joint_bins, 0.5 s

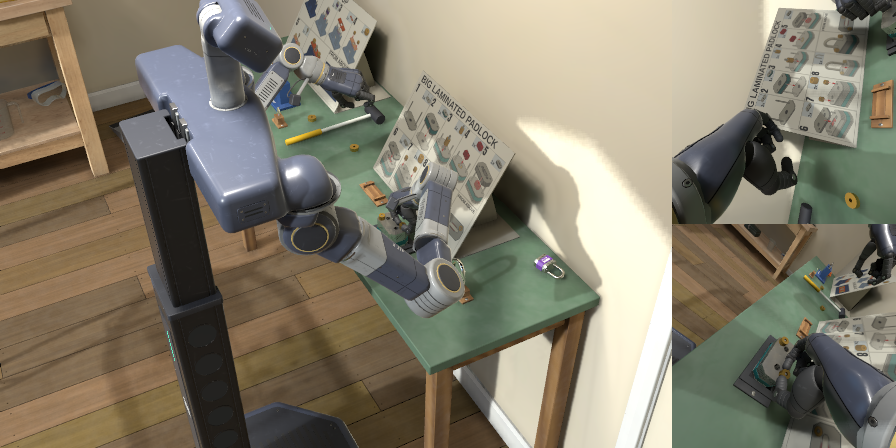R joints 16 50 -75 78 73 -65 -45, 429 75 56, 0 0 -100, -9 100 0, 4, tips 19 33 106, 18 60 109, 6 45 70, -10 42 62, -22 40 56. L joints 81 39 -47 92 72 -76 -75, 496 426 183, 49 13 -86, -64 73 -25, 14, tips 17 -26 106, 17 -68 108, 7 -43 74, -10 -40 66, -22 -39 59. Torso joints 660. Base. Camera -299 -1254 1346, 30 71 -64, 90 -42 -5

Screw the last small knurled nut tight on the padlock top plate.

128 128 128 128 128 128 128 15 119 128 128 136 127 128 128 128 128 128 128 128 128 128 128 128 128 128 128 128 128 128 39 128 128 128 128 128 128 128 128 128 128 128 128 128 128 128 128 128 128 128
